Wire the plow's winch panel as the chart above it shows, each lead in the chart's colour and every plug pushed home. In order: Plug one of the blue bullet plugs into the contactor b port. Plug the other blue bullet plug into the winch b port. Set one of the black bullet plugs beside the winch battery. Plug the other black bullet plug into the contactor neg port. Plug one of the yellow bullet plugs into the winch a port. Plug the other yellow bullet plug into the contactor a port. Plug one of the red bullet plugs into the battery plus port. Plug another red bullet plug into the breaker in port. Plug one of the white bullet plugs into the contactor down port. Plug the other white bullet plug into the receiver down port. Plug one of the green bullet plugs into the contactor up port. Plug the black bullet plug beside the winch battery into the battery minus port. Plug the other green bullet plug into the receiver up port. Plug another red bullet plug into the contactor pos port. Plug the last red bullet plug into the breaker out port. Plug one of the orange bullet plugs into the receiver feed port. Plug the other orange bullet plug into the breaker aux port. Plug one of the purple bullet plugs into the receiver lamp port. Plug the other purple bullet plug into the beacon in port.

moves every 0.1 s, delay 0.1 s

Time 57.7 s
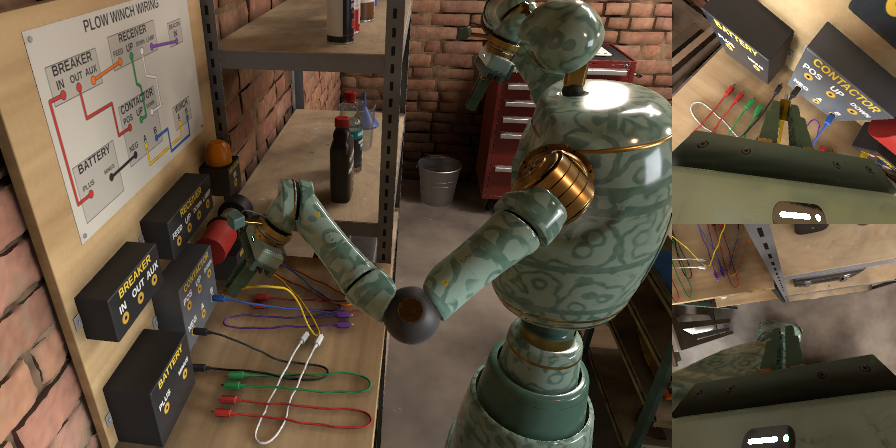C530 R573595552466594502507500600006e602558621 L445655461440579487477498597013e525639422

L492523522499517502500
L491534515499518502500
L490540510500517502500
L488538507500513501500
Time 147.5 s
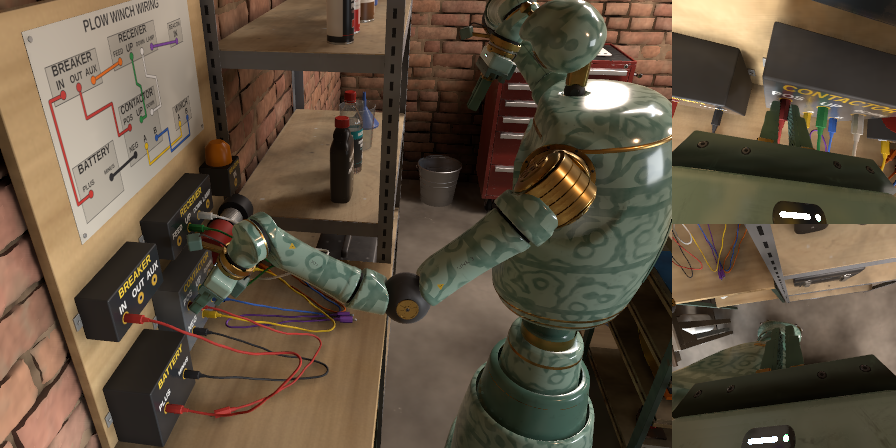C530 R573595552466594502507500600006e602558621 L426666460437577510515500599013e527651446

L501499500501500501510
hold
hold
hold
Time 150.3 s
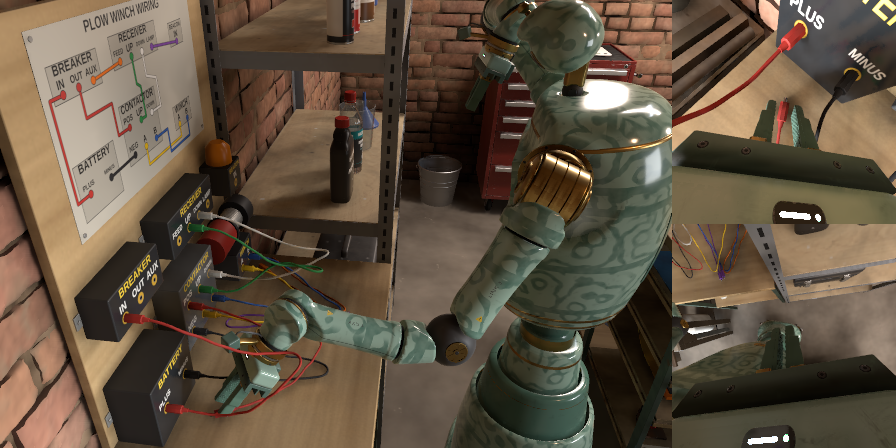C530 R573595552466594502507500600006e602558621 L443694421440577477464500593023e547665434

L500510500
L500506500
hold
hold
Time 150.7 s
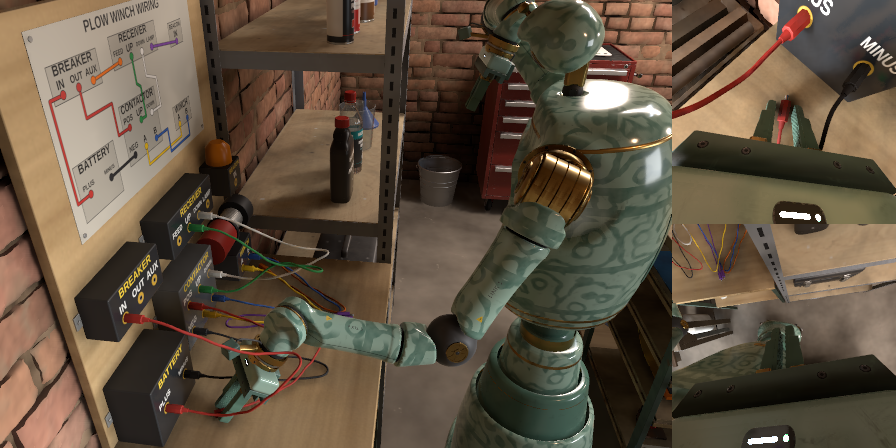C530 R573595552466594502507500600006e602558621 L443697421440577477464500593023e547665434

L501500500500500500477
hold
hold
hold
L501493502
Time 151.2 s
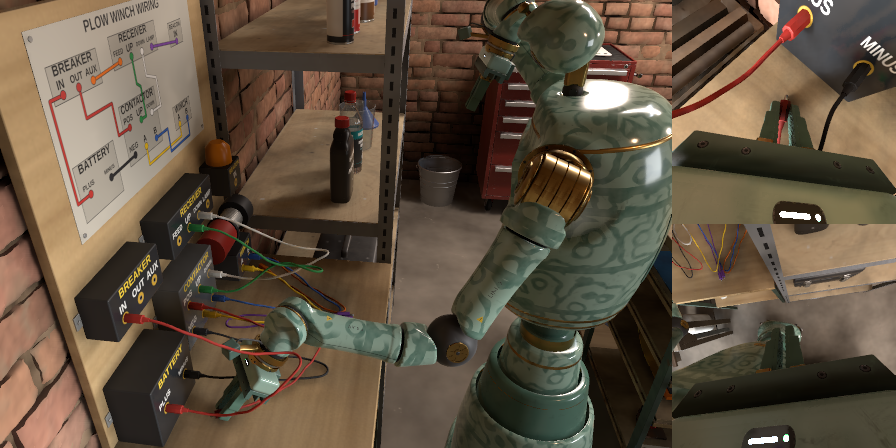C530 R573595552466594502507500600006e602558621 L443697421440577477464500593014e547665434

L504482505500501500500
L508471513500503500500
L512465526500507500500e503503508
L511459529500510500500e499501508
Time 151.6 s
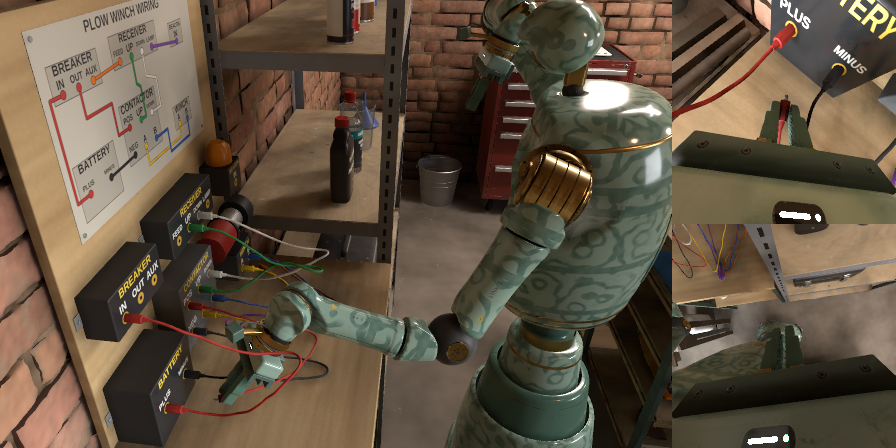C530 R573595552466594502507500600006e602558621 L446685427439577480469500595014e548666437

L507454522500510500500
L503449513500510500500
L499446507500511499500
L497445503500511499500
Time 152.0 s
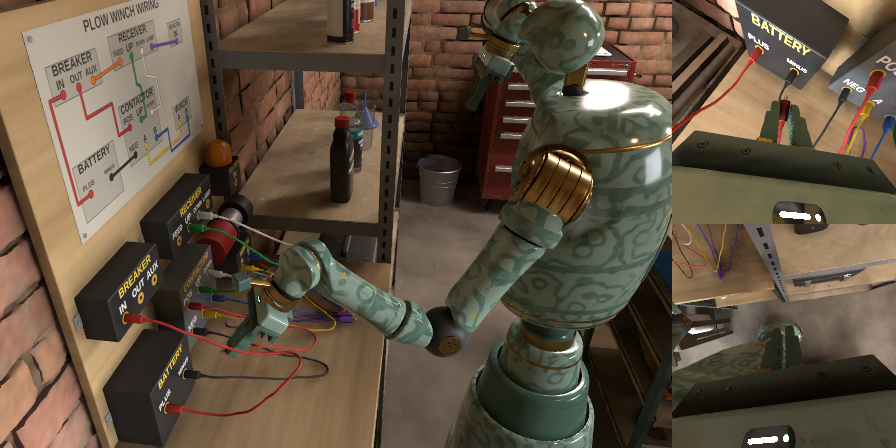C530 R573595552466594502507500600006e602558621 L448661434437577492487500599013e542663441

L497445502500510500500
L495446499500510500500
L492448495500510500500e468469501
L485455486500511500500
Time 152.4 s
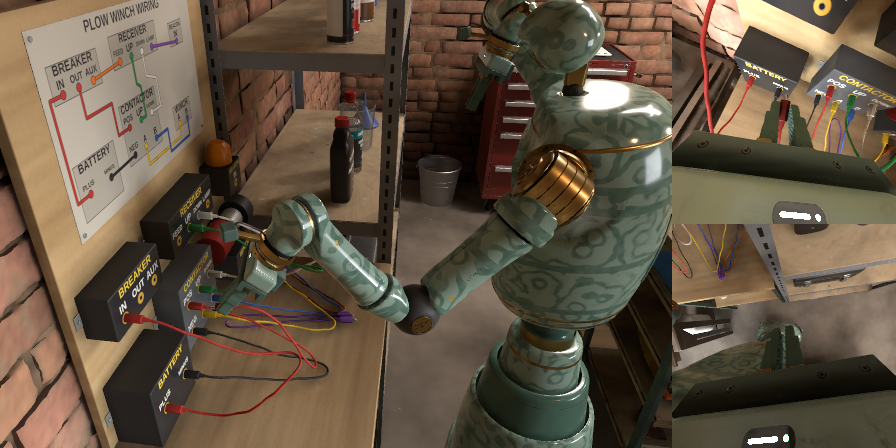C530 R573595552466594502507500600006e602558621 L445640434436577501500500600013e528651443

L477467475500511500500
L471480473500509501500
L468493480500506501500
L470502490500503501500
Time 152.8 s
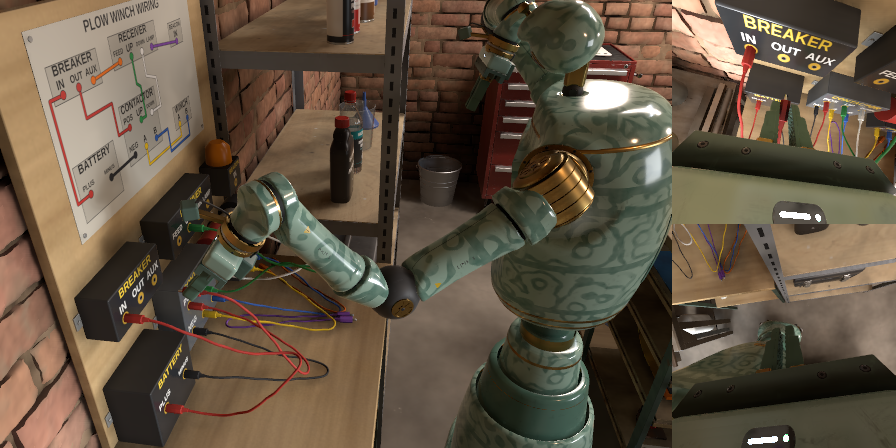C530 R573595552465594502507500600006e602558621 L433631424437577510515499599013e519636434

L473507498
L482507501
L492504501
hold
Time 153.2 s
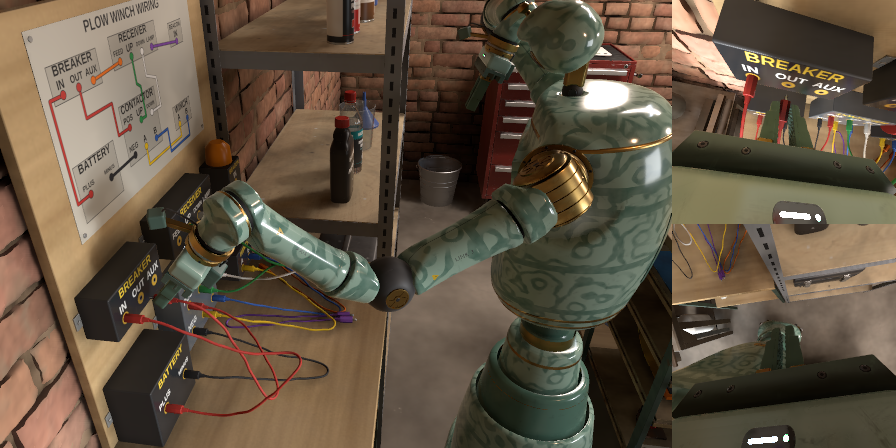C530 R573595552466594502507500600006e602558621 L425633424437577510515500599013e517632432

hold
hold
hold
hold
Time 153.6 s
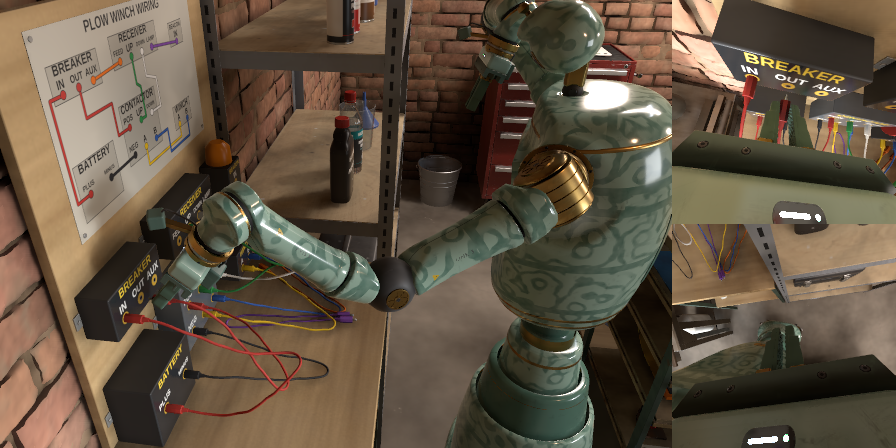C530 R573595552466594502507500600006e602558621 L425633424437577510515500599013e517632432

hold
hold
hold
L496500500
